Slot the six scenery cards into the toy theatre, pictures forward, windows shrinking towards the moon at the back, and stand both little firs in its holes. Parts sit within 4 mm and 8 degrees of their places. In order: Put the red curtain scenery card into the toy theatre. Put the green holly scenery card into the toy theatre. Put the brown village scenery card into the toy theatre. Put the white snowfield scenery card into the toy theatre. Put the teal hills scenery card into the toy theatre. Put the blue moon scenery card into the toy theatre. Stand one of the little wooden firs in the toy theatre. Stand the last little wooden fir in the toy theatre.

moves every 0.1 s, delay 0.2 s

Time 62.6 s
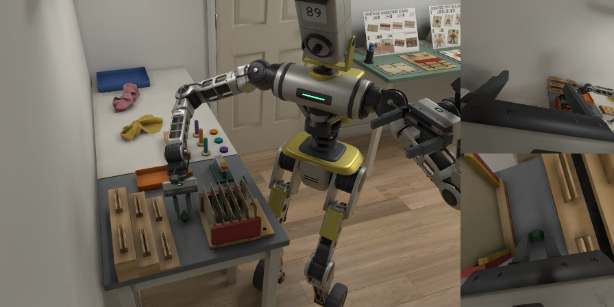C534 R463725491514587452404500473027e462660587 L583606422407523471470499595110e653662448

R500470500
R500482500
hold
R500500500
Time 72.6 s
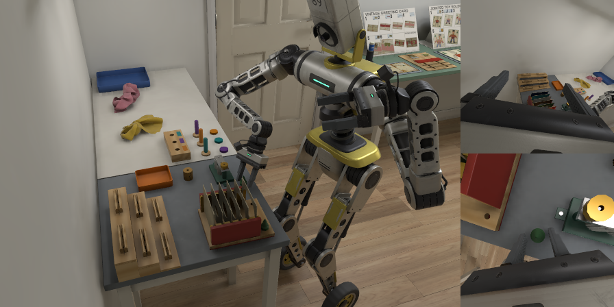C534 R513726537471591470429500570045e499671619 L553607451403523510510499599110e628662447

hold
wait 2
R503488498
R508478494500502500500e495495487
R517479488500508500500
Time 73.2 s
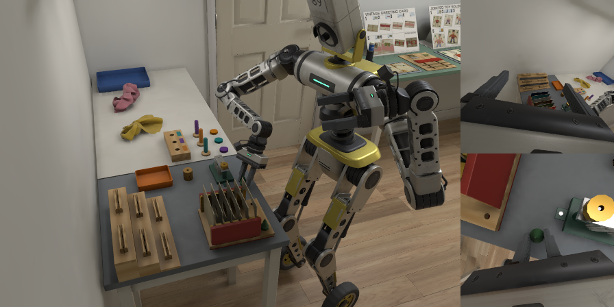C534 R513726538471591470429500570027e499671619 L553607451403523510510499599110e628662447

R524487481500514500500
R525492476500517500500e508510448
R521495472500517500500e506499444
R509497469500517500500e504489448
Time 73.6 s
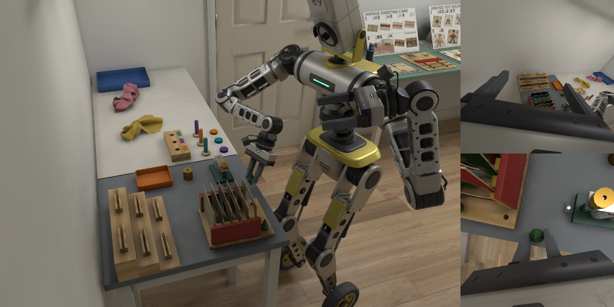C534 R521718531467591474440501580027e499673608 L553607451403523510510499599110e628662447

R498497467500517500500e503483454
R490497468500515499500e501479462
R487498471500513499500e500478469
R489502479500509500500e501482478
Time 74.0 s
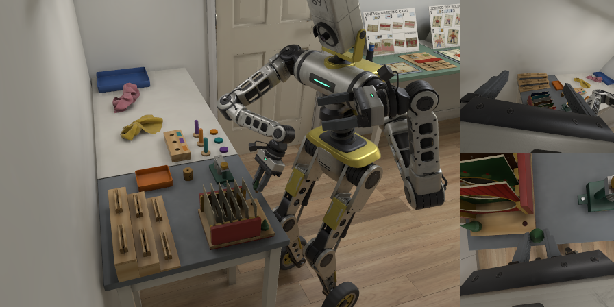C534 R524717518461591484462500592027e501670586 L553607451403523510510499599110e628662447

R493507487500505500500e502492488
R497509494499502500500
R499508498
R500506500
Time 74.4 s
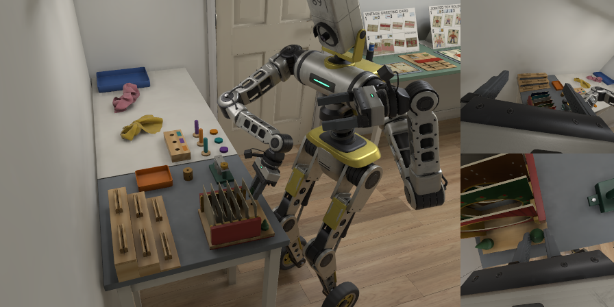C534 R520718510460591489473500596027e502663576 L553607451403523510510499599110e628662447

R500504500
R500502500
R500501500
hold
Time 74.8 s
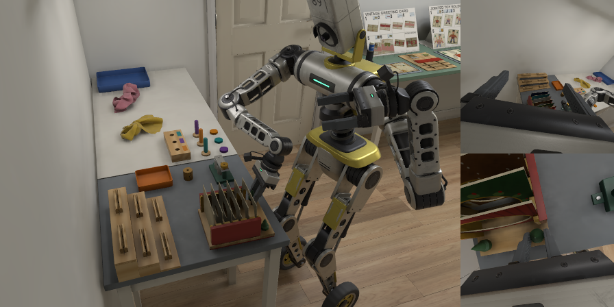C534 R520721510460591488473500596027e502664576 L553606451403523510510499599110e628662447

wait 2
R500501500
R501503500501501501500
R501505500
R500505500
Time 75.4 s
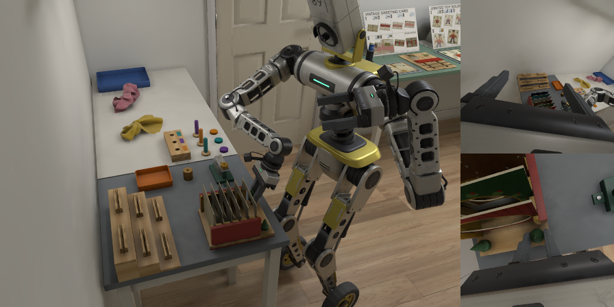C534 R520721510460591488473500596027e502664576 L553607451403523510510499599110e628662447

R499506500
R500506500
R501505500
R500505500
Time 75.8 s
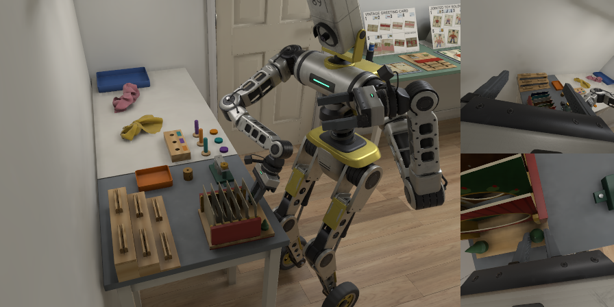C534 R520724510459590490474499597027e503665575 L553607451403523510510499599110e628662447

R500504500
R500502500
hold
hold
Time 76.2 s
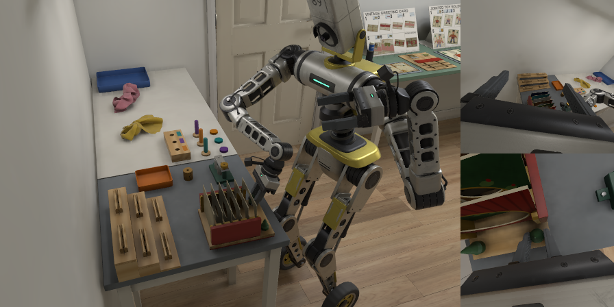C534 R520725510459590489474499597027e504666575 L553606451403523510510499599110e628662447

R500500500500500500511
R500498500
R503485501
R506470502500500500512e493483496
R504459507e487470496
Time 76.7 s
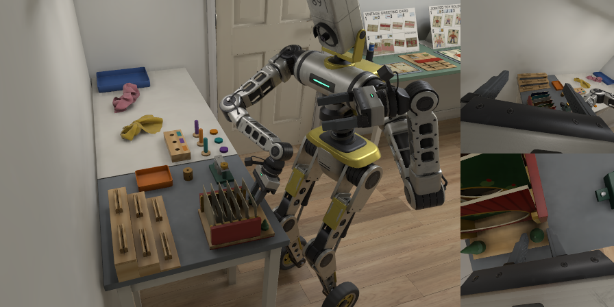C534 R520724510459590490474499597038e504666575 L553607451403523510510499599110e628663447

R500455513500500500530e484465501
R495457521e481463510
R494460528500500500521e481462516
R494466528e483463518
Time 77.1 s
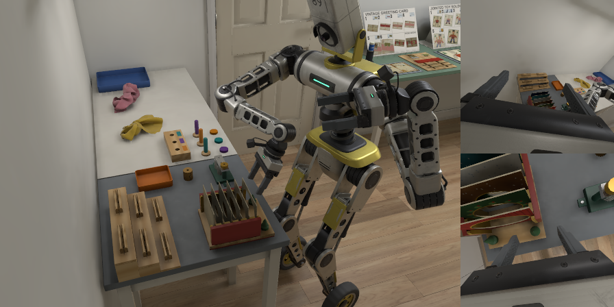C534 R521707514459590489473500596080e499655575 L553607451403523510510499599110e628663447

R494472524501500500510e487464516
R495479519e491473514
R497485513e494485511
R499492507
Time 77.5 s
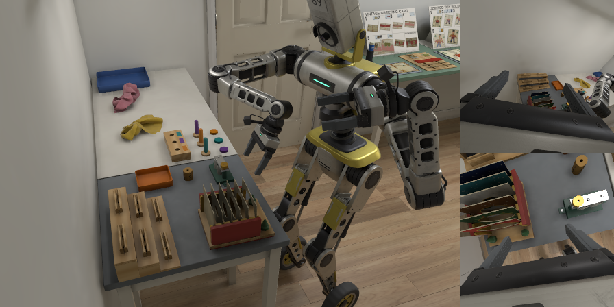C534 R519693525458590489473500596110e492640582 L553607451403523510510499599110e628663447

hold
hold
hold
hold
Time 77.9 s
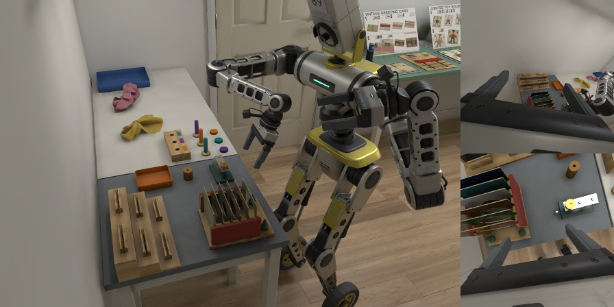C534 R518690527459590489473499596110e490636585 L553606451403523510510499599110e628662447

hold
hold
hold
hold
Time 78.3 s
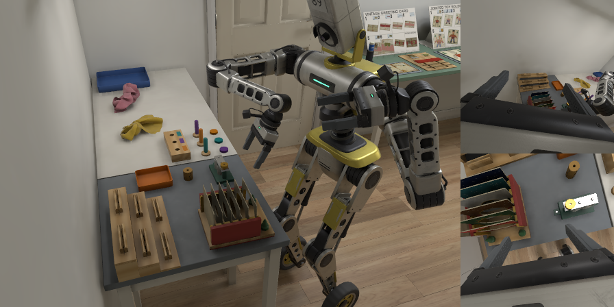C534 R518690527459590489473499596110e490636584 L553606451403523510510499599110e628662447

hold
hold
hold
hold
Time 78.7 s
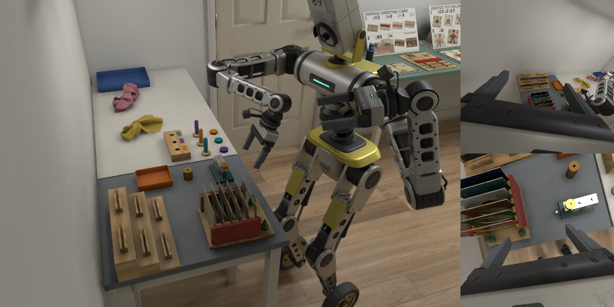C534 R518690527459590489474499596110e490636584 L553607451403523510510499599110e628662447

done
